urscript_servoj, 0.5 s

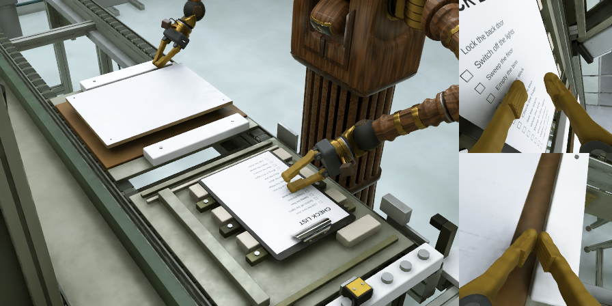R joints 131 49 -10 117 -33 33 -23, 466 -428 977, 73 5 -68, 7 -100 0, 0. L joints 87 68 49 118 -32 41 29, 502 295 982, 88 -23 -42, 40 -11 91, 24. Torso joints 520. Camera 1177 1018 1784, -46 -66 -59, -82 57 0
servoj([2.2878, 0.8537, -0.1813, 2.0354, -0.5709, 0.5813, -0.3977]) # right
rq_move(255) # right
servoj([1.5247, 1.1858, 0.8499, 2.0671, -0.5509, 0.7074, 0.5136]) # left
rq_move(193) # left
set_torso([0.520])

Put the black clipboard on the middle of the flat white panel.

servoj([2.1434, 0.5191, -0.0284, 1.5503, -0.2981, -0.1087, -0.1915]) # right
servoj([1.4917, 1.3051, 0.7926, 2.2271, -0.6410, 0.7819, 0.4732]) # left
rq_move(190) # left
